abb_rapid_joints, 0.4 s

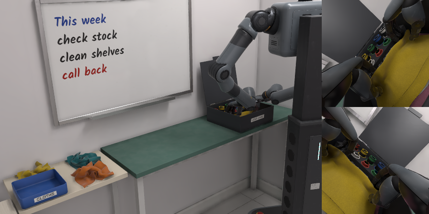R joints 1 5 -48 67 -27 -12 35, 460 71 52, 23 19 -95, 74 60 30, 27, tips 17 25 123, 26 69 125, 6 68 124, -15 69 121. L joints -1 44 -67 94 -35 -61 101, 374 215 48, 8 18 -98, -97 -20 -12, 27, tips 17 -25 123, 25 -69 125, 6 -68 124, -15 -69 121. Torso joints 860. Base. Camera -1426 887 740, 95 -12 -30, -14 -99 -5
T_ROB_R: MoveAbsJ [0.8,4.7,-47.6,67.0,-27.1,-11.5,34.8], vmax, fine, tool0;
T_ROB_R: g_MoveTo 27.4;
T_ROB_R: Set_thumb [16.9,24.6,123.3];
T_ROB_R: Set_index [25.5,68.8,124.7];
T_ROB_R: Set_middle [5.6,68.2,124.3];
T_ROB_R: Set_ring [-14.6,69.2,120.6];
T_ROB_L: MoveAbsJ [-1.2,43.9,-67.0,93.7,-34.7,-60.8,101.1], vmax, fine, tool0;
T_ROB_L: g_MoveTo 27.3;
T_ROB_L: Set_thumb [16.5,-24.7,123.3];
T_ROB_L: Set_index [25.5,-68.7,124.9];
T_ROB_L: Set_middle [5.6,-68.3,124.4];
T_ROB_L: Set_ring [-14.5,-68.9,120.7];
Set_torso [860.1];
Set_base [0.0,0.0,0.0];

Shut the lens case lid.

T_ROB_R: MoveAbsJ [3.5,10.5,-53.2,75.6,-21.0,-19.6,37.2], vmax, fine, tool0;
T_ROB_R: g_MoveTo 27.1;
T_ROB_R: Set_thumb [17.0,24.8,123.3];
T_ROB_R: Set_index [25.1,68.9,124.7];
T_ROB_R: Set_middle [5.6,68.1,124.3];
T_ROB_R: Set_ring [-14.8,68.3,121.0];
T_ROB_L: MoveAbsJ [-1.9,47.8,-66.0,100.6,-32.9,-62.4,99.5], vmax, fine, tool0;
T_ROB_L: g_MoveTo 27.8;
T_ROB_L: Set_thumb [16.4,-24.5,123.3];
T_ROB_L: Set_index [25.6,-68.5,124.8];
T_ROB_L: Set_middle [5.6,-68.2,124.5];
T_ROB_L: Set_ring [-14.2,-68.9,121.3];
